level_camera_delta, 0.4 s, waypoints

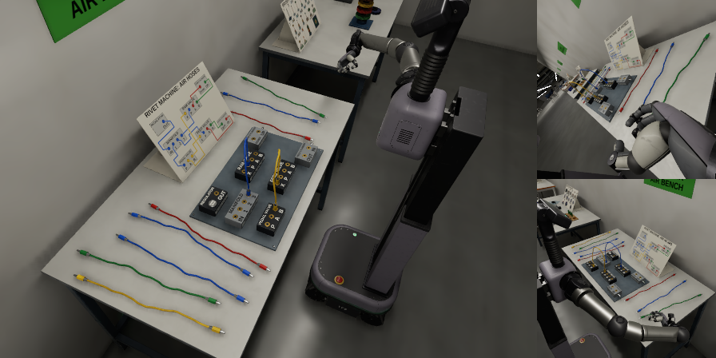R 395 917 1439, 18 13 -98, -90 43 -11, 16, tips 14 20 91, 14 59 92, 6 37 62, -8 34 56. Base. Camera 1118, 3 76 65, 100 -4 0

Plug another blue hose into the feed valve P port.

R432496465498480445501t500500500i500499500m500500499r500500500 B500500500
